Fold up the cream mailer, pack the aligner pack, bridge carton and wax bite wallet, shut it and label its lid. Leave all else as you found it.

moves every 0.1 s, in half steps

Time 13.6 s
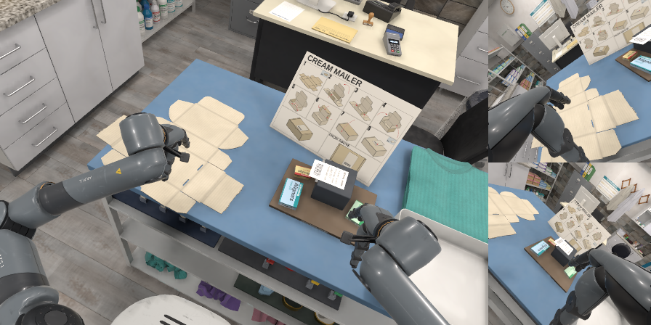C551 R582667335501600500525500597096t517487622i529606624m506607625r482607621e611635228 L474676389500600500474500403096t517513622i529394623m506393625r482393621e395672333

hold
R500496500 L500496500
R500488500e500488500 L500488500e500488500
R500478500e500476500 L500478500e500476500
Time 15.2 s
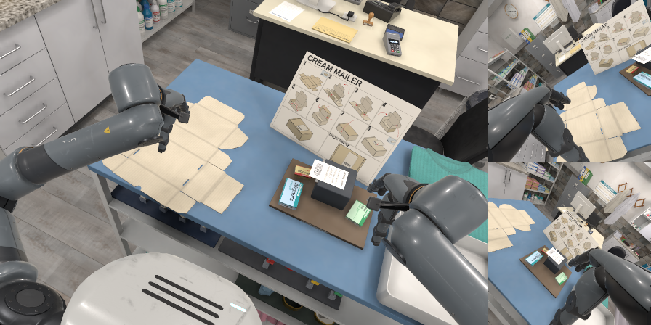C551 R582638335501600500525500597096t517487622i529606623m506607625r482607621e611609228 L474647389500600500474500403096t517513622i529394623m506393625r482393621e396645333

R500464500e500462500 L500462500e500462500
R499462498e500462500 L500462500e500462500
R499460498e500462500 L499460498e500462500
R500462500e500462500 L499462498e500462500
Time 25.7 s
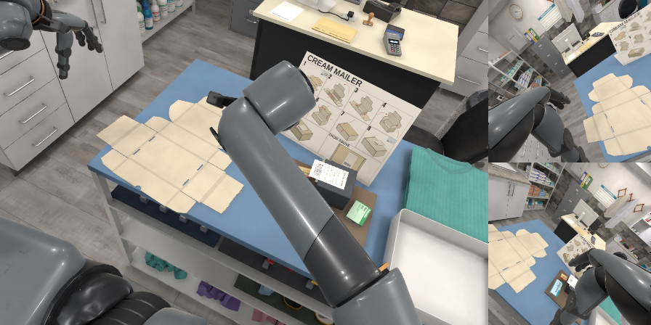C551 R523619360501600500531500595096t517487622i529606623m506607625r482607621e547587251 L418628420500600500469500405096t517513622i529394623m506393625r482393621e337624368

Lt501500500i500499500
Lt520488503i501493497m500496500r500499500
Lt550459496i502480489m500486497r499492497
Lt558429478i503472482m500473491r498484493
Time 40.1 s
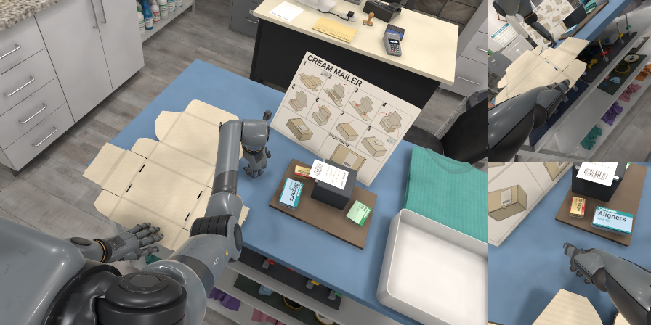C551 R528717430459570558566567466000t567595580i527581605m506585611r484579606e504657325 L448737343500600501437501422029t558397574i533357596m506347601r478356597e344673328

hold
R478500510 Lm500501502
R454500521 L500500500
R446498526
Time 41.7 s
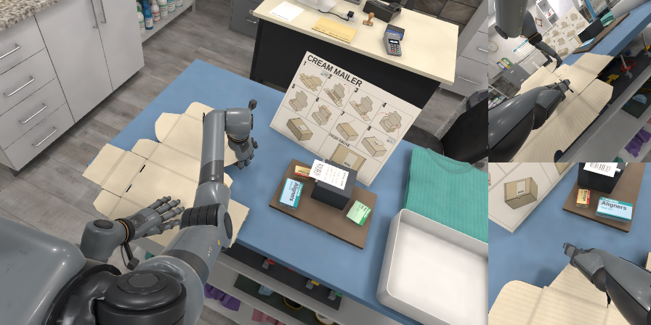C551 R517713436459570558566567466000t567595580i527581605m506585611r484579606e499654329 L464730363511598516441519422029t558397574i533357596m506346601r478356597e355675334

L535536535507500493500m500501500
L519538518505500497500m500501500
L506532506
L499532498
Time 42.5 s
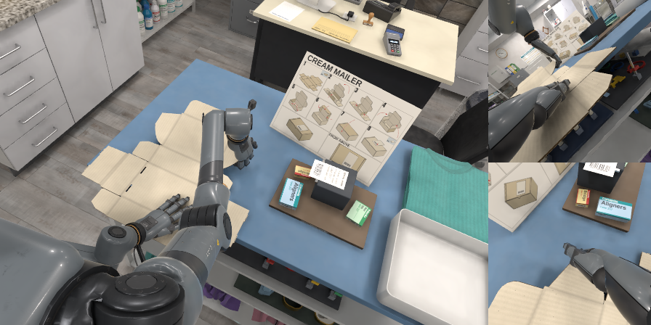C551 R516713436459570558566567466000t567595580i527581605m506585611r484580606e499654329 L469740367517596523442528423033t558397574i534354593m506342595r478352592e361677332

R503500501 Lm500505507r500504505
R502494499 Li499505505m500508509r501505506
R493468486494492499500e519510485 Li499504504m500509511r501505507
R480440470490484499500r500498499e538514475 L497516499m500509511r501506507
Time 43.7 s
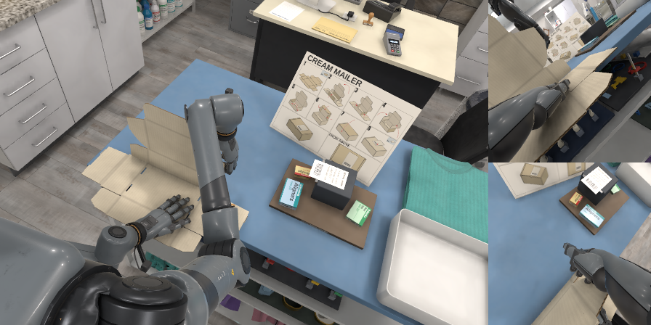C551 R498692407441577522575563482000t567595580i527581605m506585611r484578605e509665314 L470739368517596524442529424029t558397574i533357597m506346600r478356597e361677333

R462516424491484504500e497534452 Li499503504m500510510
R466522431495492503500e504530447 Li500503503
R480516458497496502500e507514467 Li499506506m500510511r501506506
R494508487 Li499504503
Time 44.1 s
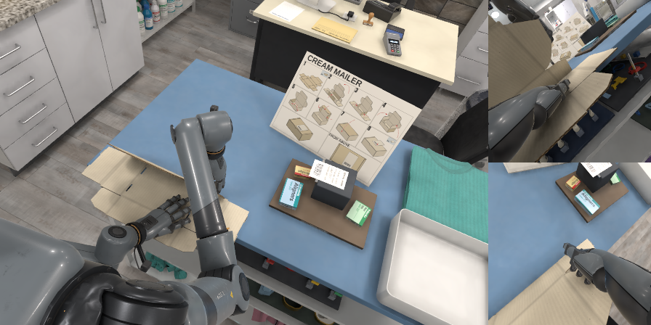C551 R490695393438577515576564485000t567595580i527581605m506585611r484577605e509670304 L470739368517596524443529424028t558397574i533358598m506347601r478356598e361677333

Rr500501500 L493522497i500503502m500510510
R502502503 Li500502501r501504504
Rr500502501 Li500502501m500509509
Li500502500
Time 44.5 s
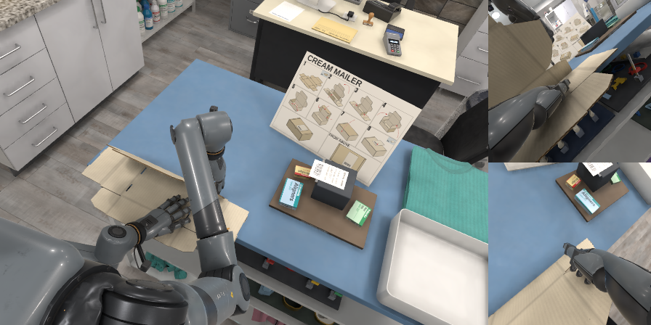C551 R490695392438577513576564485000t567595580i527581605m506585611r484578605e509670304 L470739368518595524443530424028t558397574i533359599m506347602r478357598e361677332

R504502502 Lr500503504
Li500503500r500503504
Rr500502500 Li499504502m500510510
Li500503502r501505505
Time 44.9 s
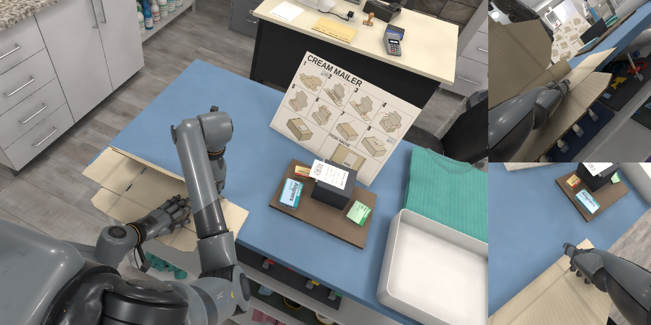C551 R490695392438577513575564485000t567595580i527581605m506585611r484579605e509670304 L470739368517596524442529424028t558397574i533359596m506346600r478356597e361677332

hold
Li500501501m500511511r501505504
R508496516501496504500e514488510 Li500502503r501504504
R518486541502490513500e536466529 Li500501502
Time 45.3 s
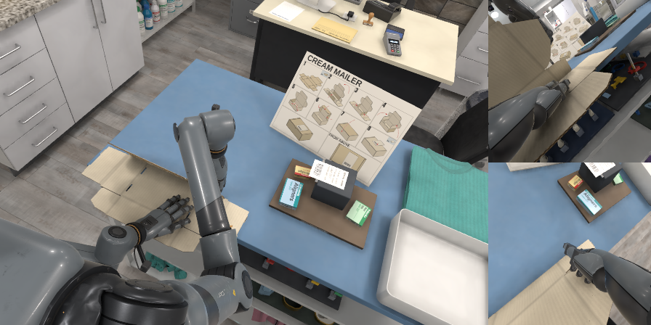C551 R491694395435575512574566487000t567595580i527581605m506585611r484580605e510669305 L470739368517596524442529424028t558397574i533358596m506346600r478356597e361677333

R522484555500484519500r500500501e542452542 Li500502504m500512511r501505505
R521488558500480522500e528452546 Lm500512512r501504505
R516496554499478524500e510456548 Li499503504
R511504550496478527500 Li499504504m500512512r501504505
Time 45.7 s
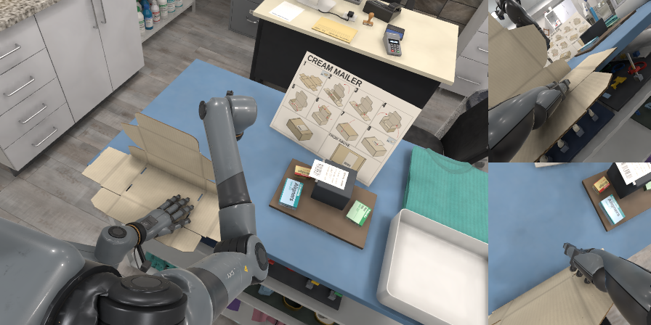C551 R495692406422563500563578497000t567595580i527581605m506585611r484579606e516659315 L470739368517596524442529424029t558397574i533358596m506346600r478356597e361677332

R504514546495478525500
R492526542495478525500 Li499504504
R480540532495480522500r500499499 Li499503504
R470552524495486518500
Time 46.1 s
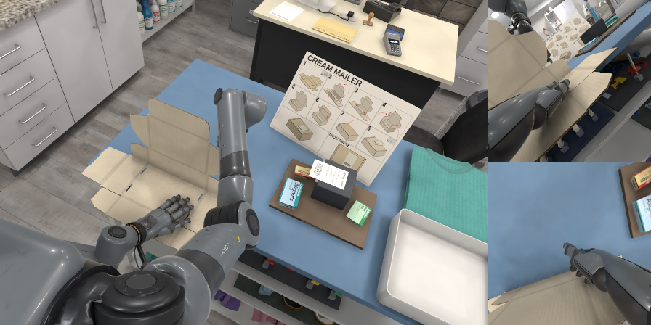C551 R494696413414549486549587501000t567595580i527581605m506585611r484579606e511649328 L470739368517596524442529424028t558397574i533358597m506347601r478356597e361677332

R464560514 Lm500513512r501504504
R461564506498502497500 Li499503504
R466554499498510487500 Li500502503m500513512
R473526492503516479500 Lm500513513
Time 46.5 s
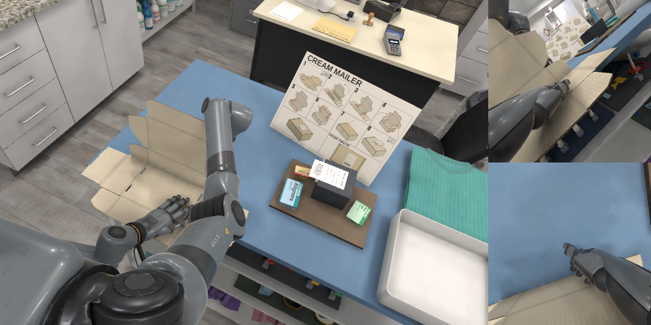C551 R486708414414549486550587499000t567595580i527581605m506585611r484578605e504649331 L470739368517596524442530424028t558397574i533358597m506347601r478356598e361677332

R480510484507516474500r500501501 Lr500503503
R479510483507516474500 Li500501502
R472510487507516474500
R471510488507516474500 Li499503504
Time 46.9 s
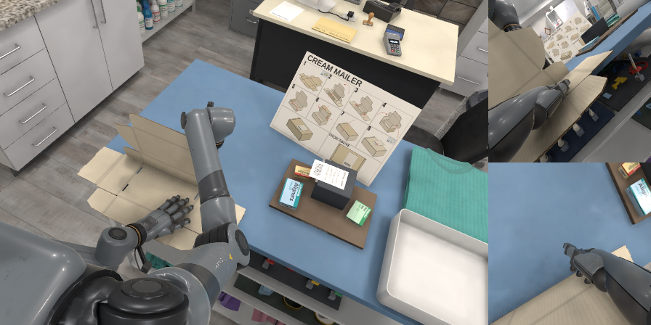C551 R484709411424565500565576498000t567595580i527581605m506585611r484579606e507659321 L470739367517596524444530423029t558397574i533357597m506347601r478356597e361677332

R471512485508516476500 Li499506506
R475512483512516478500 Li500501501
R481512482515516478500
R484510479515516478500 Li500502501
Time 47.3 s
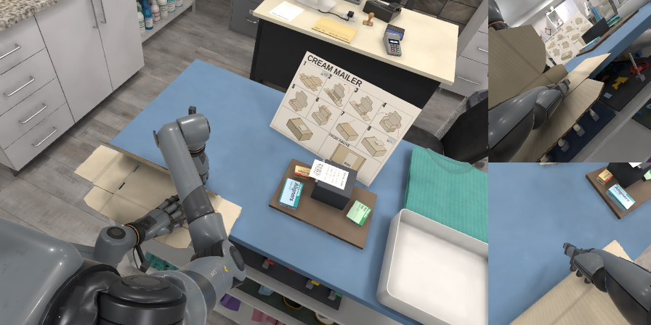C551 R478711408439578515578562496000t567595580i527581605m506585611r484579606e506666313 L469739368518595524444530423028t558397574i533358597m506347602r478357598e360677332

R485512477513514477500e502520470 L499520496
R485516477514510474500e497520473 Li500501500
R486520478513506477500e489522469 L501520497i500501501
R487524477512504482500 Li500502502m500512512
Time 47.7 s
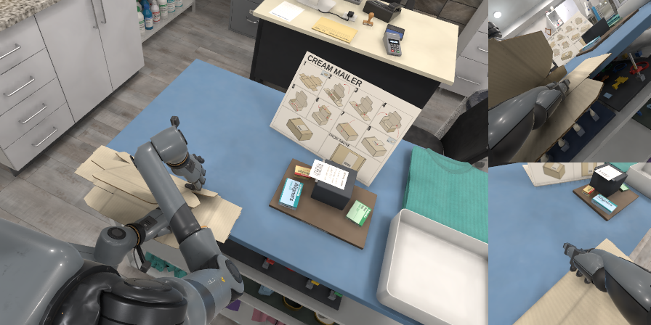C551 R476713404455585528588547497000t567595580i527581605m506585611r484580606e505670307 L469739368517595524444530423028t558397574i533358596m506347602r478357598e361677332

R490524481509504489500r500499500
R493520486
R493518490 Li500502503
R494518494498502504500 L498520501m500512511
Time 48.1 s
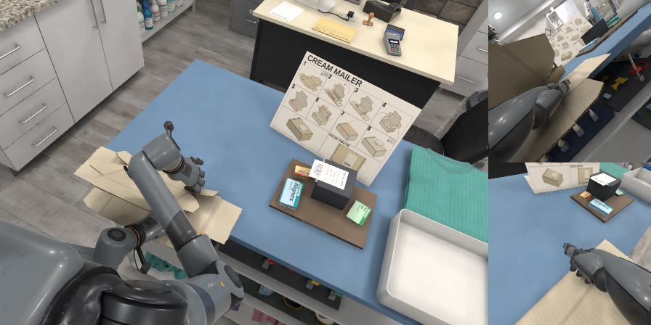C551 R476714403461586532591541499000t567595580i527581605m506585611r484578605e505671305 L469739367518595525444530423028t558397574i533359597m506347602r478357598e361677332

L497520502i500501502
R492516496r500501502 Li499500500
hold
R494516494 Lm500511511r500502503
Rr500501503 Li499500500
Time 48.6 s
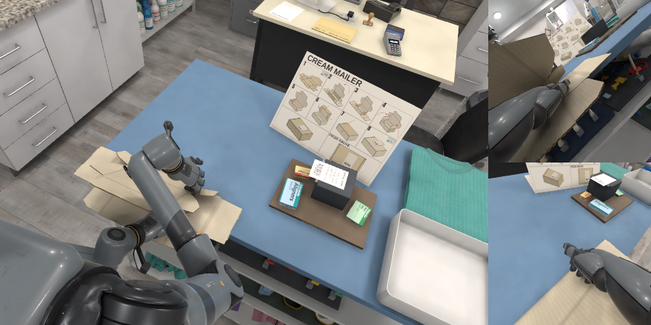C551 R476714403461587531591541499000t567595580i527581605m506585611r484579604e505671305 L469739367518595525443530423028t558397574i533358597m506348602r478357598e361677332

R498510501494502509500 Lr500501502
R505500516483502518500
R513492527479502526500 Lr500503503
R519490533480500528500 Lr501505505
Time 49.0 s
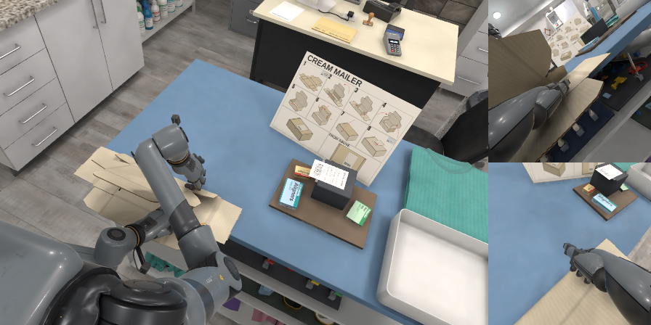C551 R477713405453585523587550495000t567595580i527581605m506585611r484579607e504669310 L469739367518595524443530423029t558397574i533357596m506347601r478356597e361677332

R525492531482500527500 Lr501504504
R528494527482498527500 Lr500501501
R530496523483498525500r500500499 Lr500501501
R534498523484498527500
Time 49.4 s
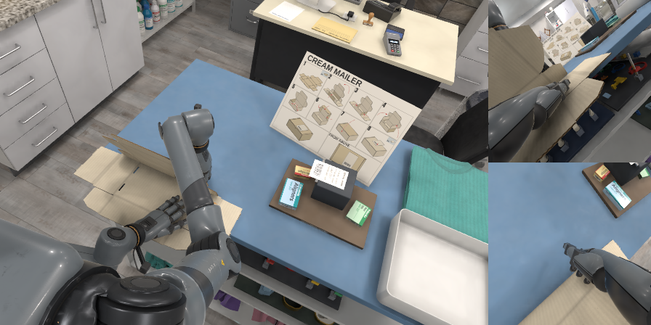C551 R481711410436576511575565487000t567595580i527581605m506585611r484579607e504663318 L469739367517595524443530423029t558397574i533357596m506347601r478356597e361677332

R535500525484496527500
R535504525483494525500r500500499
R548506519489492519500
R568508508495494511500
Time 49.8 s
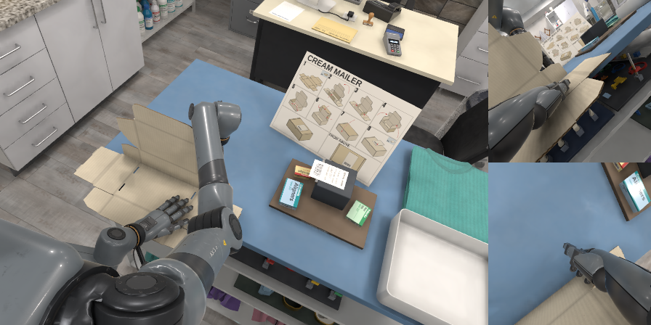C551 R489710414423563500562576482000t567595580i527581605m506585611r484579606e504654328 L469739367518595524443530423029t558397574i533357596m506347601r478356597e361677332

R583506495501494502500 Lm500512512
R586500482504492492500
R582494472506492487500
R578490465506492487500e551516454
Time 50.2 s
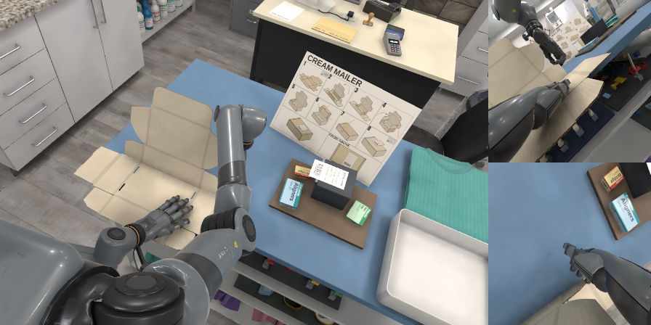C551 R505710411424565497565575486000t567595580i527581605m506585611r484579606e511653325 L469739367518595524443530423029t558397574i533357596m506347601r478356597e361677332

R568486462507488486500
R555482459506486484500
R537482461508480480500 Lm500513512
R516484463512470475500 Li500501502
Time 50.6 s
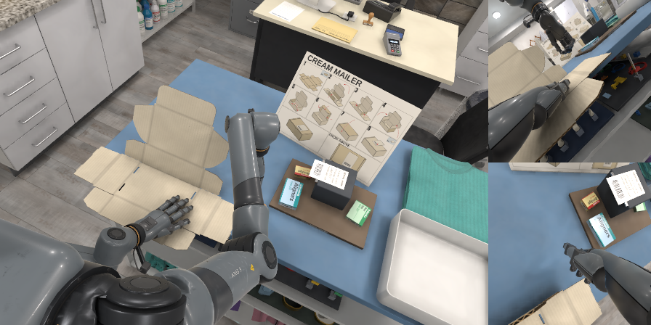C551 R519706401435576493576565500000t567595580i527581605m506585611r484579606e521657313 L469739367518595524443530423029t558397574i533357596m506347601r478356597e360677332

R502486463512464471500
R496486462512464471500
R498486461512464471500 Li499503503m500513513
R500488460513464470500 Li499504504r500502502
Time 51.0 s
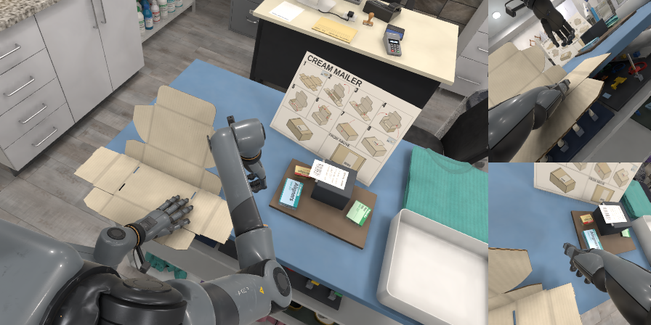C551 R519703393455588487585547525000t567595580i527581605m506585611r484579606e528660301 L469739367518595524443530423029t558397574i533357597m506347601r478356597e361677332

R499492469509472477500 Li499502503
R501498487503488491500 Li499500500
R503502501
Li500499499
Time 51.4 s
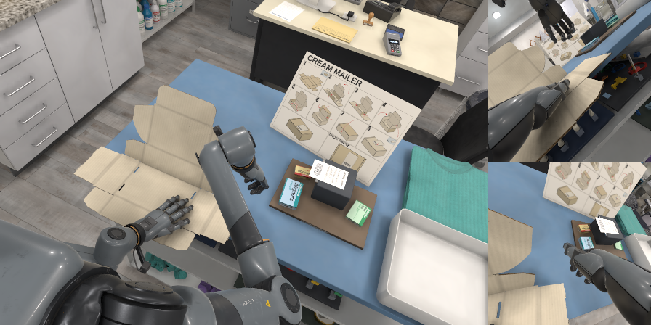C551 R520701387470594486585533541000t567595580i527581605m506585611r484579606e530660295 L469739367518595524443530423029t558397574i533357596m506347601r478356597e361677332

hold
Li500501501
Li500500499
Rt507491506i500503506m500496499r500499500 Li500501500
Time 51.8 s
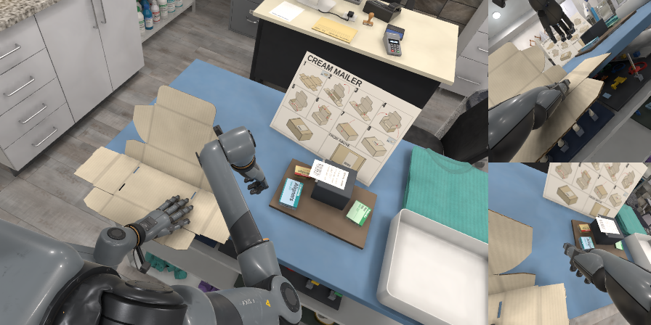C551 R520701387469594486585534540000t567595580i527581605m506585611r484579606e530660295 L469739367518595524443530423029t558397574i533357596m506347601r478356597e361677332

Rt511465523i500510516m500481493r501489497
Rt496435538i501519518m500467483r502473485
Rt460414538i502519511m500468473r503466474 Li500501501
Rt446428522m500479473r502475469 Li500501502
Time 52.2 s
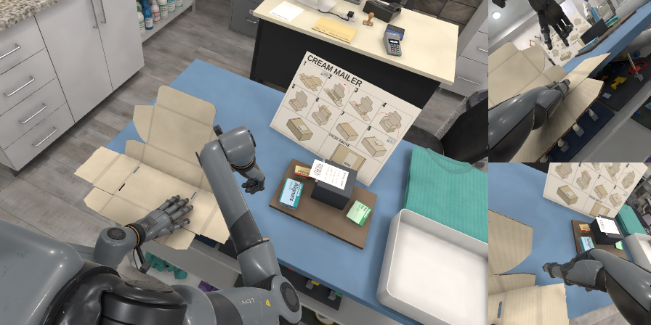C551 R520701387469594486585534540027t565534618i529601624m506553594r486553591e530660295 L469739367518595524443530423029t558397574i533357596m506347601r478356597e361677332

Rt454458506i500504500m500491483r501488479
Rt476479497m500497492
Rt489490497m500498497r500499494 Li500500501
Rm500499498
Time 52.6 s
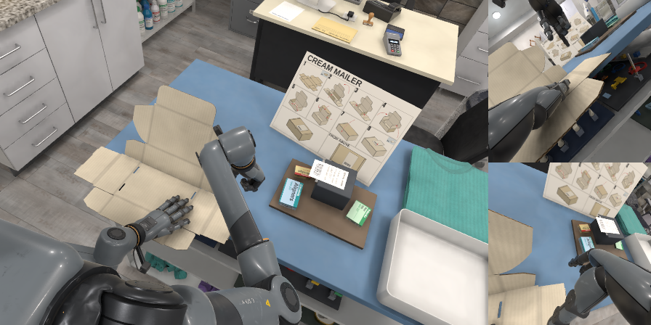C551 R520701387469594486585534540069t519489623i529605624m506544576r487541569e530660295 L469739367518595524443530423029t558397574i533357596m506347601r478356597e361677332

R501504502500496500500t498503501i500498501 L497514502i500500499e503494515
R496504498503478498500t499510501i499492501 L497486502i500502502
R492504496507460496500t500511501i499489501e521488477 L491458501488500508500i500501500
R489502491507452496500t500506500i500494500e525484472 L466446499485494510500m500510509r500499499
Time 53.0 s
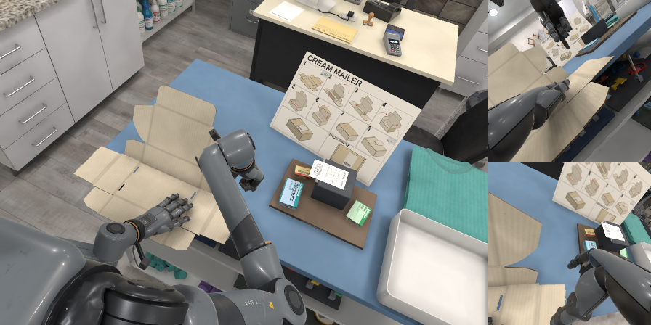C551 R519702387473595484578531554057t517497624i528597625m506544575r487541567e533659292 L469735368516596521442526423023t558397574i533358597m506356611r478357599e359676334

R485500488508450497500t500504500i500495500 L437444499483490511500i500499499m500501501
R482500488509450496500t500505501i500496501 L423448496483486511500m500491491
R483502489509452496500t500511501i499490501m500500498r500500498 L422452494485482510500m500488489e449482495
R486504490509452496500t500502500i500499500m500500499r500499500 L427458491482478509500e458484492
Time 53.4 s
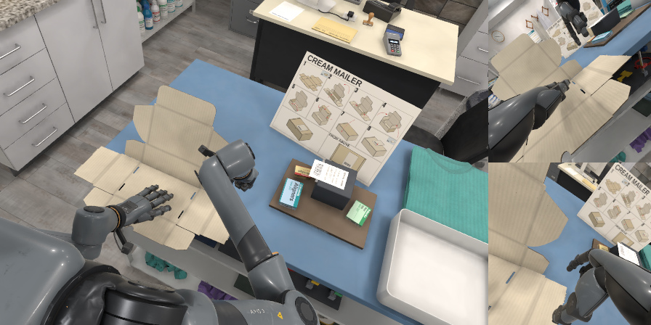C551 R516702384483597481553525581047t517503624i527590626m506544574r487541566e537656286 L453723366508599511450513415027t558397574i533357596m506351606r478356597e347672334

R489504491509450496500t500505500i500495500m500500499r500500499 L431460490481474510500m500496496e466488484
R486502490507450496500t500495499i501504499m500500501r500500501 L431462490481472510500m500499498e471492481
R485502491507452496500 L432464492482472509500m500498498e473492482
R484502494509452496500 L440466496481472508500m500500499e480496484
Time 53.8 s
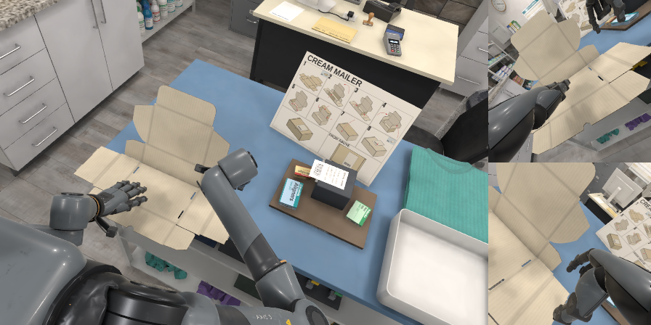C551 R513703382494598482519519596048t517503624i528590625m506544574r487540566e540652281 L438715364501600498468498405029t558397574i533357596m506347601r478356597e340670330

R482502495509450496500i500501500 L451468501477468505500e494502487
R476506497508450497500 L468470509472464502500
R468508499507452500500 L484470515470460498500
R455510508507452500500 L490470521471460495500
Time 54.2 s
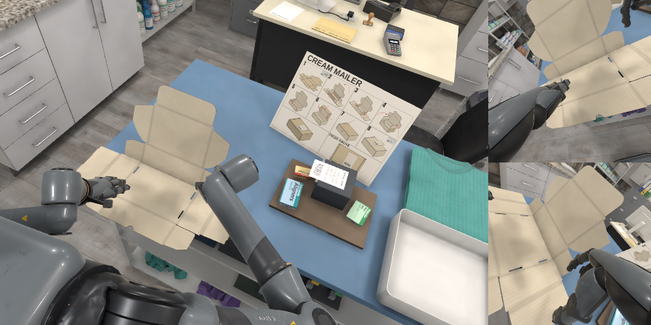C551 R509704381502599487486513598050t517501623i528592625m506544575r487540567e543649280 L431709365503598481490481402028t558397574i533357596m506348601r478356597e341672327

R446510516507450500500 L490472525471460495500
R442512521508450502500 L488474532471458495500
R441512522508450502500 L487474538470458494500
R443512523507450500500 L486476540470460494500
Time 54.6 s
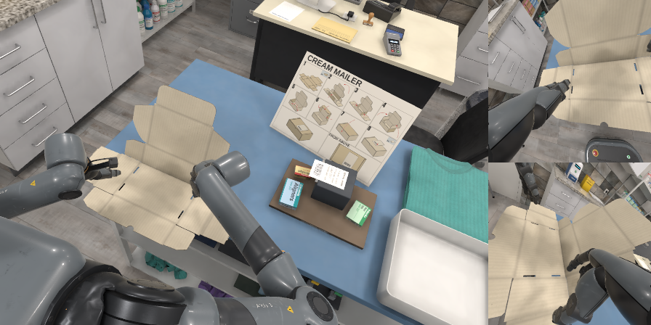C551 R496707386506600495446508584050t517501623i528591625m506544575r487540567e541650287 L429702371519590460522456413028t558397574i533357596m506347601r478356597e351676326

R442512521506450501500 L483476543471460495500e529502526
R444512520506450501500 L480478547471460495500e501482549
R444512520508452502500 L478480546473464496500e481468558
R446522519508456502500 L484488530483478497500e480476539
